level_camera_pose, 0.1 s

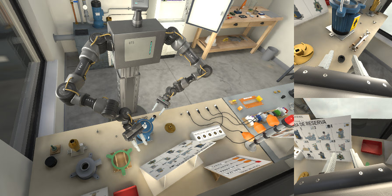R 59 823 343, 55 62 -56, -71 0 -70, 44. L 191 1015 719, -51 58 -64, -78 0 63, 58. Base. Camera 1082, 8 76 64, 99 -11 0
R515706336555562444429500430044 L548754430449558436422500563058 B500500500

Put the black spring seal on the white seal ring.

L547755429449558436422500563058
